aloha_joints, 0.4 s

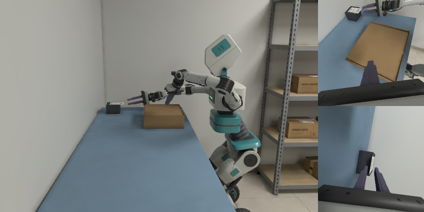R joints 76 52 -82 79 -165 14 -21, 775 -296 84, 96 23 -17, 17 4 99, 25. L joints 143 54 -122 108 -51 59 -12, 477 149 179, 32 -49 -81, -84 -55 0, 0. Torso joints 197. Base. Camera 568 2005 611, -2 -97 -24, -100 2 0
[2.502, 0.935, -2.126, 1.877, -0.896, 1.033, -0.204, 0.00, 1.331, 0.901, -1.433, 1.374, -2.878, 0.248, -0.367, 0.20, 0.197, 0.000, 0.000, 0.000]

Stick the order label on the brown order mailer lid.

[2.503, 0.934, -2.125, 1.875, -0.894, 1.036, -0.204, 0.03, 1.309, 0.810, -1.380, 1.249, -2.760, 0.222, -0.527, 0.20, 0.196, 0.000, 0.000, 0.000]
